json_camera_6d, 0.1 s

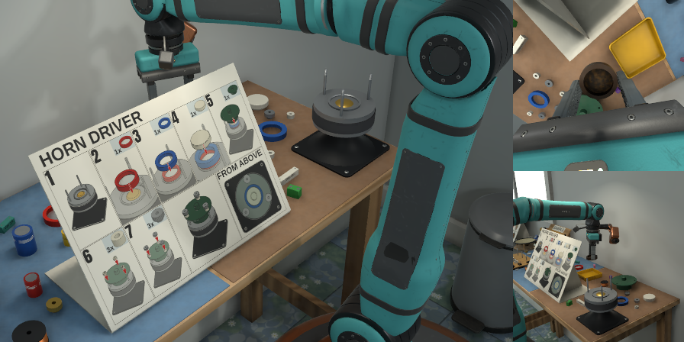R -161 -119 1311, 5 86 50, -94 21 -28, 57. Base. Camera 818, 0 -82 -58
{"arm": {"position": [-0.161, -0.119, 1.311], "rotation": [0.351, 0.458, -0.816, -0.935, 0.214, -0.282], "gripper": 0.057}, "base": [0.000, 0.000, 0.000]}

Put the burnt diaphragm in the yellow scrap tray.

{"arm": {"position": [-0.238, -0.037, 1.338], "rotation": [0.253, 0.471, -0.845, -0.967, 0.149, -0.207], "gripper": 0.047}, "base": [0.000, 0.000, 0.000]}
